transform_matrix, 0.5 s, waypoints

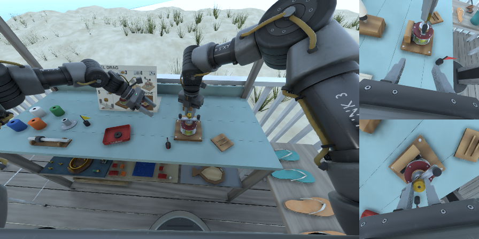R 583 -44 149, 0 0 -100, -51 -86 1, 26. L 592 149 169, -3 -70 -71, -100 5 0, 61. Base. Camera 131 1 574, 70 1 -72, 2 -100 0
right matrix: 0.860 -0.511 -0.004 0.583 -0.511 -0.860 -0.004 -0.044 -0.002 0.005 -1.000 0.149; gripper: 0.026
left matrix: -0.037 -0.999 -0.034 0.592 -0.709 0.050 -0.703 0.149 0.704 -0.002 -0.710 0.169; gripper: 0.061
base: 0.000 0.000 0.000

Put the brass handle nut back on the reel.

right matrix: 0.860 -0.511 -0.004 0.583 -0.511 -0.860 -0.004 -0.044 -0.002 0.005 -1.000 0.137; gripper: 0.014
left matrix: -0.038 -0.998 -0.039 0.592 -0.703 0.055 -0.709 0.149 0.710 0.000 -0.704 0.169
